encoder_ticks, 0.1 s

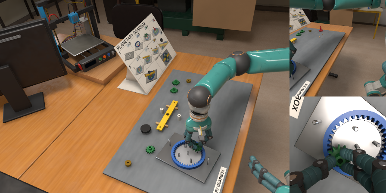R joints 110 34 -60 74 80 -100 54, 582 -18 813, 0 1 -100, 99 13 0, 5, tips 0 -11 145, 12 11 147, -12 12 146. L joints 42 45 25 125 -58 89 -129, 374 170 958, -4 -96 -26, -100 5 -5, 126, tips 0 75 145, 12 -74 147, -12 -74 147. Torso joints 336. Base. Camera 634 577 1575, 15 -74 -65, -99 -10 -12
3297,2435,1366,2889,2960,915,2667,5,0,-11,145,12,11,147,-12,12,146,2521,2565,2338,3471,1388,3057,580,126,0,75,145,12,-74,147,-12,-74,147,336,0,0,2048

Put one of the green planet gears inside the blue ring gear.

3295,2437,1368,2894,2958,917,2677,0,0,-5,143,12,6,145,-12,8,145,2521,2565,2338,3471,1388,3057,580,126,0,75,145,12,-74,147,-12,-74,147,336,0,0,2048
